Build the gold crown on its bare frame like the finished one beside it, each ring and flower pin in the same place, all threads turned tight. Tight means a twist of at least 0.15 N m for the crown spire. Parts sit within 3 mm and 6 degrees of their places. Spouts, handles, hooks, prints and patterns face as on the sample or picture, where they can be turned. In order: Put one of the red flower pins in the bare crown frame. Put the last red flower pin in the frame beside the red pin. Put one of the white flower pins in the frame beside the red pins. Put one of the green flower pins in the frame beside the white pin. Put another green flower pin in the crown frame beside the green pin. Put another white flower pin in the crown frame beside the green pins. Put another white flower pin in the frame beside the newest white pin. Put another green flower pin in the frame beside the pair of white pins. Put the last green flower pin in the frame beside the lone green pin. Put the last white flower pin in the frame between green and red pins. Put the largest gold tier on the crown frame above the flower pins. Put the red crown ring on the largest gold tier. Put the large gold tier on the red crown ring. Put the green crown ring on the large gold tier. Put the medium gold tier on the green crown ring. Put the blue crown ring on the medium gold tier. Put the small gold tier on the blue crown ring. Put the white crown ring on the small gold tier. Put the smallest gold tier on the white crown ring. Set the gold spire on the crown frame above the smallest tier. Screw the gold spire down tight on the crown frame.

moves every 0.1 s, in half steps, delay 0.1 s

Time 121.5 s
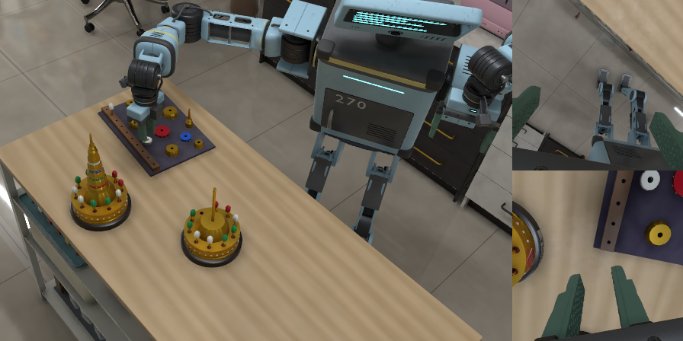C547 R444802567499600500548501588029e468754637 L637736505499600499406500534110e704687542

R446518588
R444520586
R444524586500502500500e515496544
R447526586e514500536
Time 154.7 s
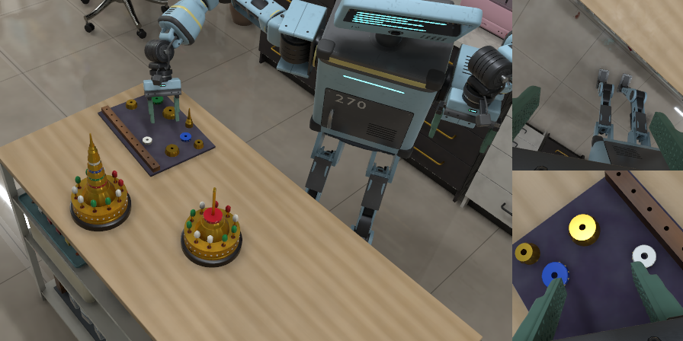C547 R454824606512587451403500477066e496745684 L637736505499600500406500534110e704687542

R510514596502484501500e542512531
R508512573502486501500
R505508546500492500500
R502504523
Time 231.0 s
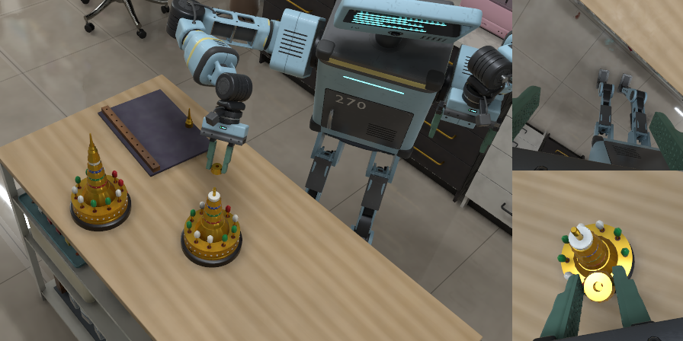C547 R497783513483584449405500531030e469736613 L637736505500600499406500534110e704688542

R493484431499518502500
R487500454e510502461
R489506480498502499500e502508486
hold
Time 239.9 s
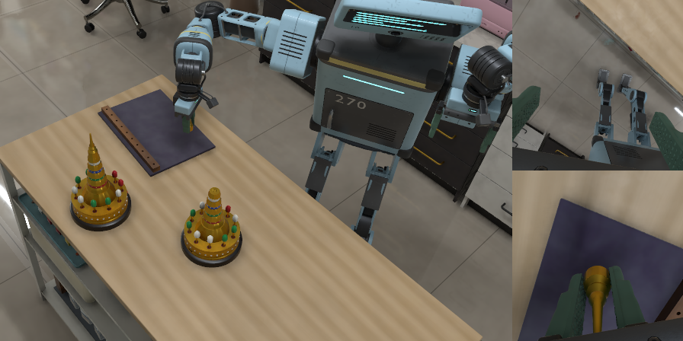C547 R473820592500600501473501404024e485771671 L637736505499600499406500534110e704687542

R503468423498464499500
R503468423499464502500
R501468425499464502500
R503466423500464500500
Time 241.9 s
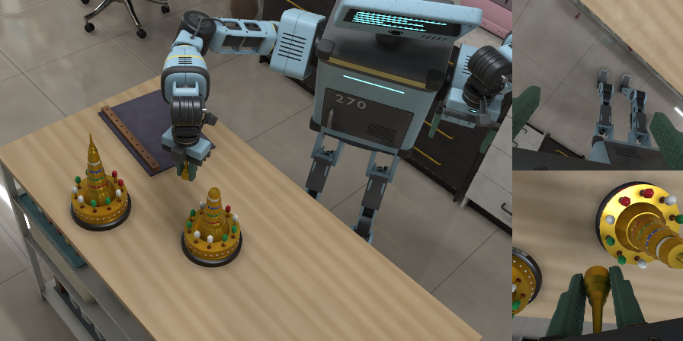C547 R478785509500600500590500456024e477731588 L637736505499600499406500534110e704687542

R533480452500464500500
R542484460500464500500
R553488472499464502500e516498472
R558492481499466502500e513500482
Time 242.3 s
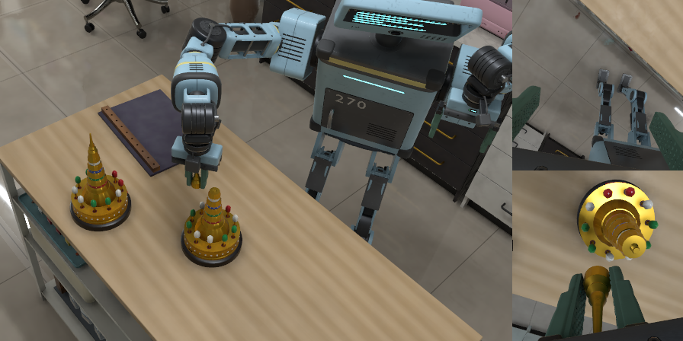C547 R486781499500600500598500482024e484729577 L637736505499600499406500534110e704687542

R550496491500474500500
R535498496500484500500
R518498497500492500500
hold
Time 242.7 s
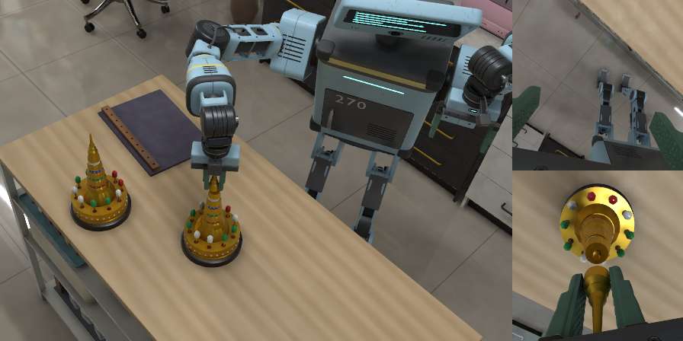C547 R496780497500600500600500500024e486728574 L637736505499600499406500534110e704688542

R499500502
hold
hold
Re494516498
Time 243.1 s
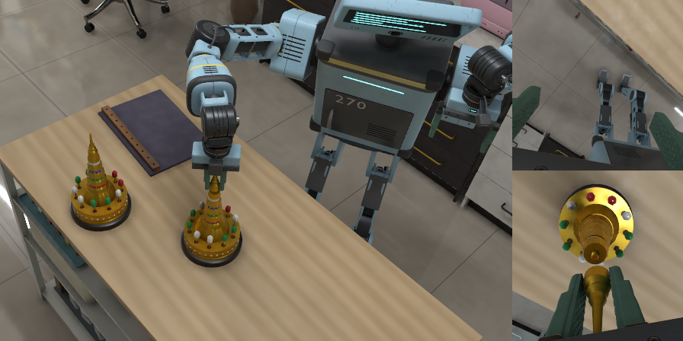C547 R496780497500600500600500500024e486728574 L637736505499600499406500534110e704688542

Re493530496 Le500504500
R500502500e491538495
Re494532495
Re495532493
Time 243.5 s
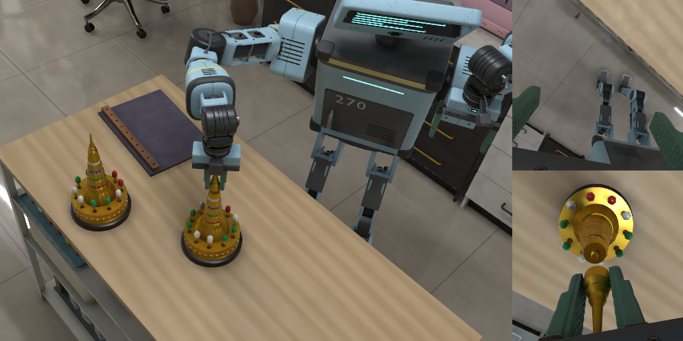C547 R496780497500600500600500500024e484733573 L637736505499600499406500534110e704688542

Re495536493
Re497532495
Re498530496
hold
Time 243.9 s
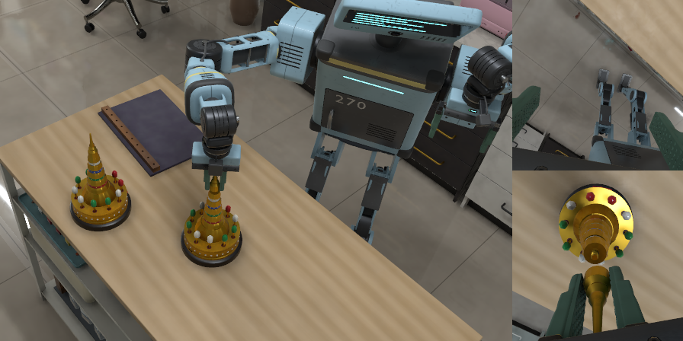C547 R496780497500600500600500500024e484740572 L637736505499600499406500534110e704688542

hold
hold
hold
R501502508500502500500
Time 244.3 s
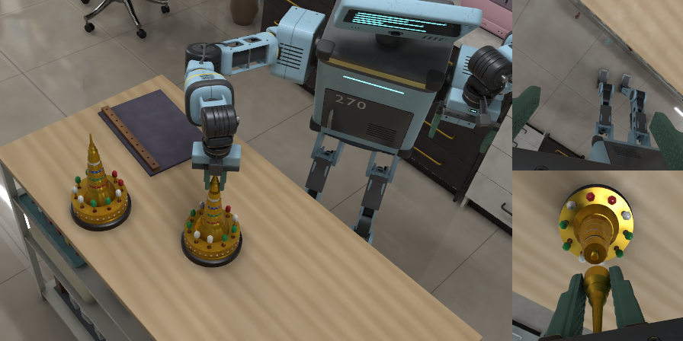C547 R496780497500600500600500500024e483742572 L637736505499600499406500534110e704687542

R501504517500504500500
R501508520e487492521
R501510517e490490518
R501510511501500498500e494494510
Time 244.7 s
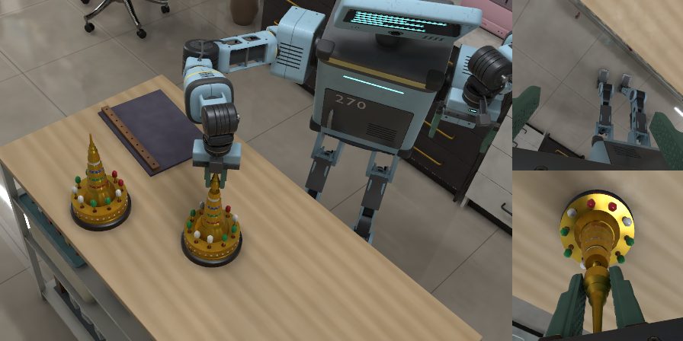C547 R496781500500600500600500498024e482742574 L637736505499600499406500534110e704687542

R500514503e498498506
R498514496e501496498
R498512493e503490500
R500516497e501496498
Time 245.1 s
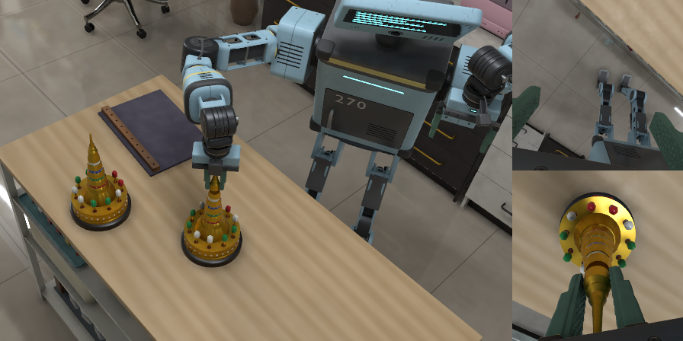C547 R496784501500600501600500498024e481741576 L637736505499600499406500534110e704687542

R502512501e498498506
Re499498502
hold
R502504501500500500500
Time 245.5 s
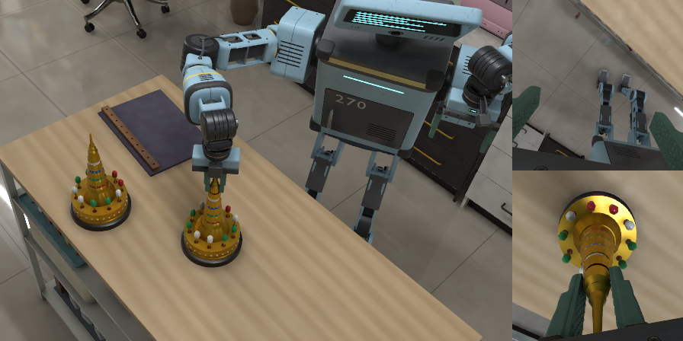C547 R496786500500600500600500498024e481740576 L637736505499600499406500534110e704687542

hold
R502504501500506500500
R500504500500538500500
R500504500500574500500
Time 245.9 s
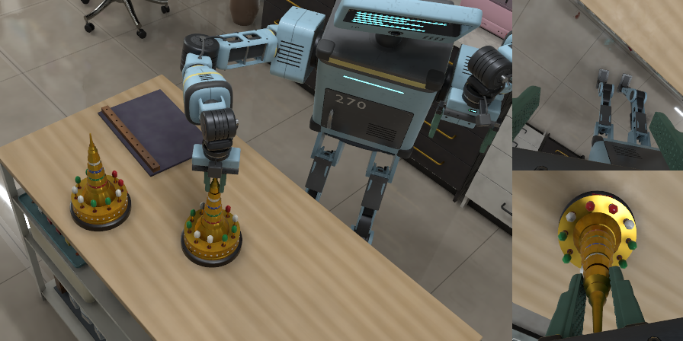C547 R496786500500600500600500492024e481740576 L637736505499600499406500534110e704687542

R500502500501596498500
R500502500501606498500
R501502498500610500500e502492501
R503502500500610500500
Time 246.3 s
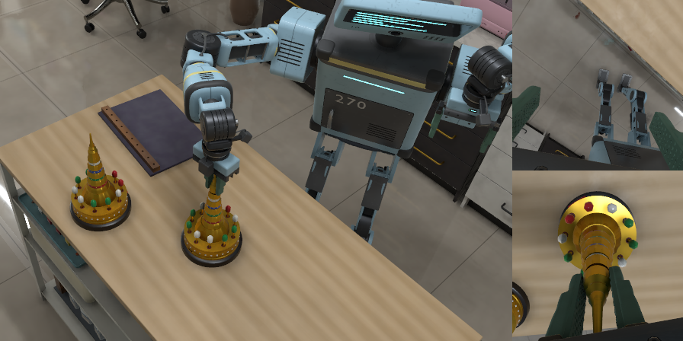C547 R496786501500600500569500428024e481737576 L637736505499600499406500534110e704687542

R503502500498610499500e499498502
R503502500498610499500
R503502500498610499500e500496500
R501502498498610499500
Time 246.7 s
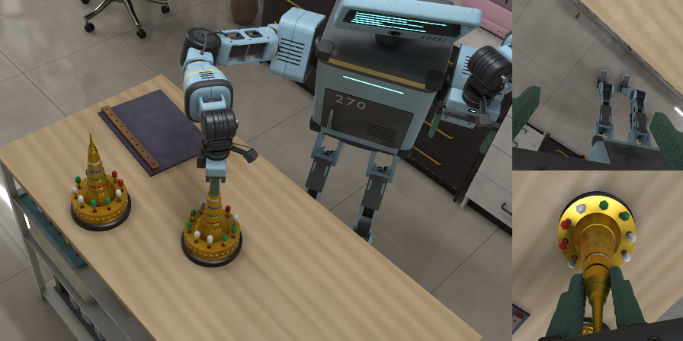C547 R496786501500600500493500400024e481736577 L637736505499600499406500534110e704688542

R503502497498610499500e500496503
R503502497498608499500
R503502497498608499500e500498500
R503502497498610499500
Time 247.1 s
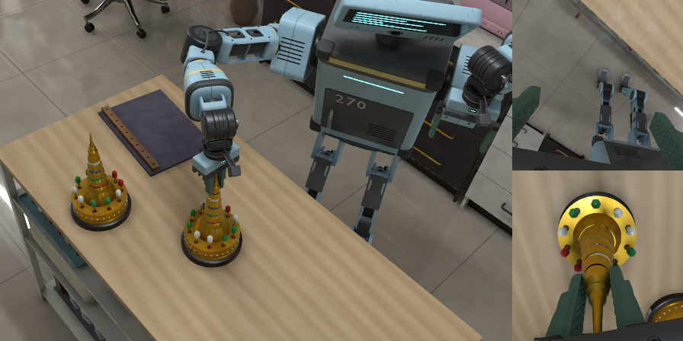C547 R496786501500600500422500438024e482734577 L637736505499600499406500534110e704688542

R503502497498610499500
R503502497498610499500e502494501
R501502496498610499500
R501502496498610499500
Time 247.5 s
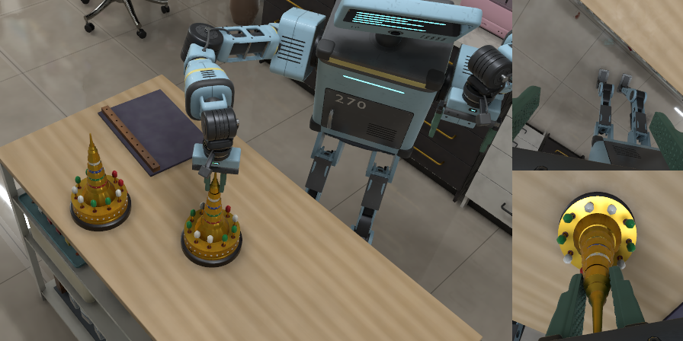C547 R496786501500600500401500516024e482733577 L637736505499600499406500534110e704687542

R501502496500610500500e503494500
R501502496500610500500
R500502497498610499500e502496501
R500502497498610499500
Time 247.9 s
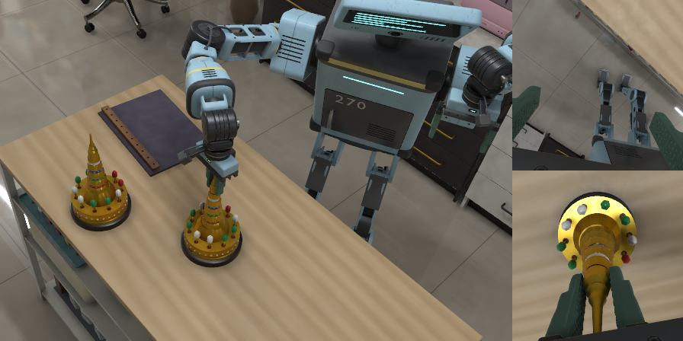C547 R497786501499600500445499584024e483730577 L637736505499600499406500534110e704688541

R500502497498610499500
R500502497498610499500e501494498
R500502497500610500500
R500502497500608500500
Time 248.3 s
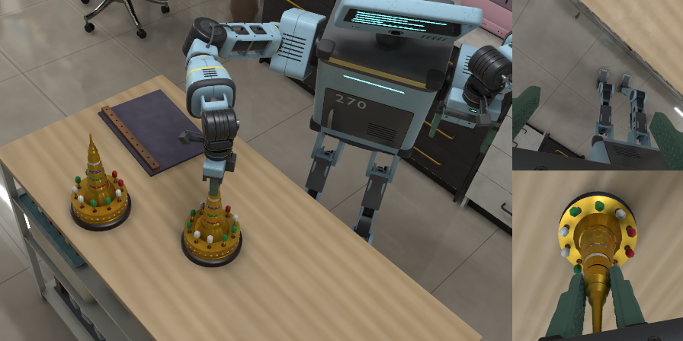C547 R497786501500600500525500597024e484728577 L637736505499600499406500534110e704687542

R498502499498600499500e503490500
R498502499498590499500
R498502499500554500500
R500502500500518500500
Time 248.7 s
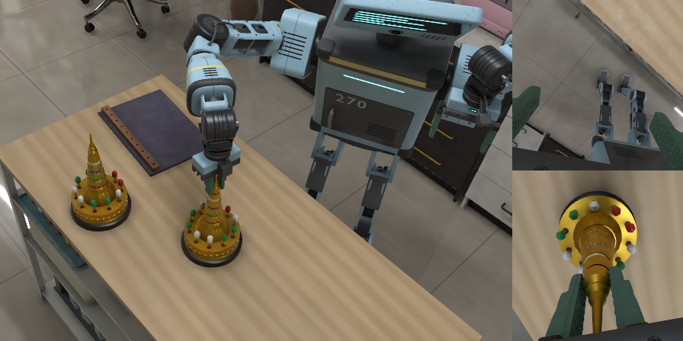C547 R497786501500600500581500558024e485726577 L637736505499600499406500534110e704687542

hold
hold
R500502500500500500511
hold
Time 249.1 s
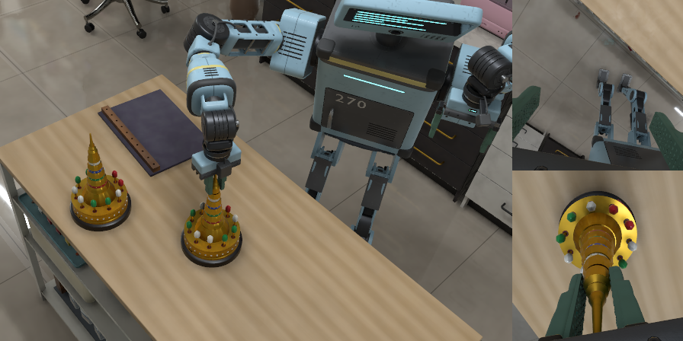C547 R497786501500600500583500555025e485725577 L637736505499600499406500534110e704687542

hold
hold
R500500500500480500500e497508500
R500500500500442500500
